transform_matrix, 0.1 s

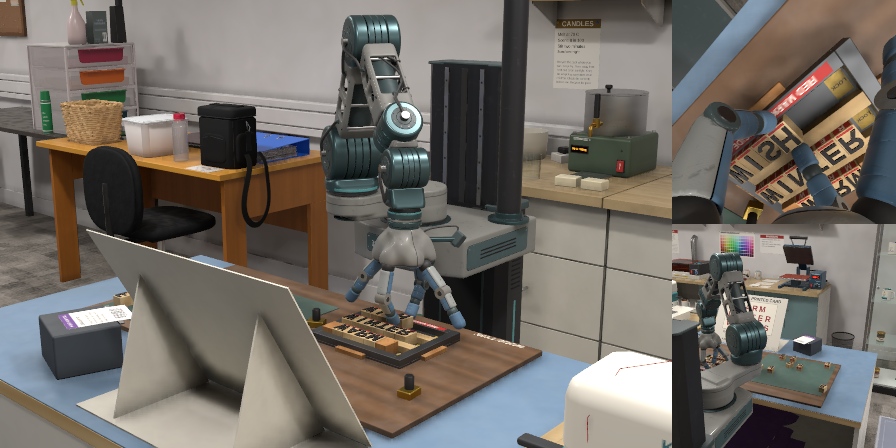R 406 243 46, 2 1 -100, 100 5 2, 30, tips 0 -23 157, 116 0 145, 0 25 157, -116 0 144. Base. Camera 1594 1189 585, -71 -66 -24, -68 73 -1
matrix: -0.052 0.998 0.022 0.406 0.999 0.052 0.007 0.243 0.006 0.023 -1.000 0.046; gripper: 0.030; thumb: 0.000 -0.023 0.157; index: 0.116 0.000 0.145; middle: 0.000 0.025 0.157; ring: -0.116 0.000 0.144
base: 0.000 0.000 0.000

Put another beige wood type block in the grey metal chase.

gripper: 0.033; thumb: 0.000 -0.026 0.157; middle: 0.000 0.028 0.157
